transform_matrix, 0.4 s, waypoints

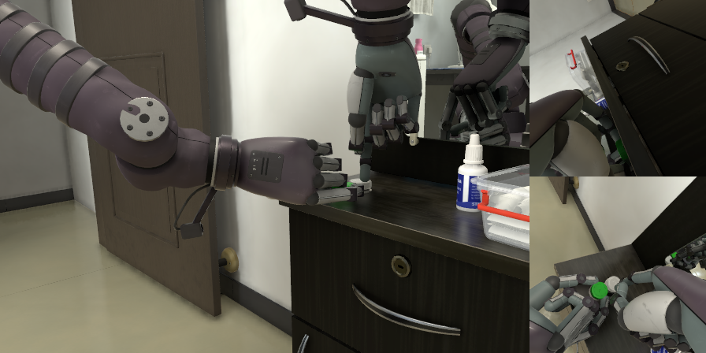R 633 -467 671, -29 -5 -96, 93 20 -29, 0, tips 35 88 105, 29 116 141, 5 32 67, -9 30 61, -22 31 56. L 668 -414 635, 95 -22 -21, 23 97 2, 9, tips 15 -28 139, 14 -66 139, 7 -38 65, -9 -37 58, -23 -36 52. Camera 92 -680 789, 81 54 -21, 55 -84 -4
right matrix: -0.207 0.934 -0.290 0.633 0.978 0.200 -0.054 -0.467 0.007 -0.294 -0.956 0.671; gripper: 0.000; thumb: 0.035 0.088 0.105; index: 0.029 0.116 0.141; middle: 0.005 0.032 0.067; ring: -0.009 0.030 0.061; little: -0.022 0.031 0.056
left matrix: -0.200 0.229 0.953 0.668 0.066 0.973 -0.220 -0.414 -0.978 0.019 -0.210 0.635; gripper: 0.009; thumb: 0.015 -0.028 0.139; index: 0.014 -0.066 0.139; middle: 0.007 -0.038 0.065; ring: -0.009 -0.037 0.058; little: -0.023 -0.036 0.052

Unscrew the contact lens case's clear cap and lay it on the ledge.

right matrix: -0.204 0.906 -0.370 0.623 0.979 0.189 -0.076 -0.471 0.001 -0.378 -0.926 0.653; thumb: 0.035 0.089 0.106; index: 0.026 0.099 0.145; ring: -0.008 0.029 0.062
left matrix: -0.202 0.186 0.962 0.672 0.066 0.982 -0.176 -0.410 -0.977 0.028 -0.210 0.634; gripper: 0.000; thumb: 0.017 -0.061 0.125; index: 0.021 -0.021 0.118; little: -0.023 -0.036 0.051
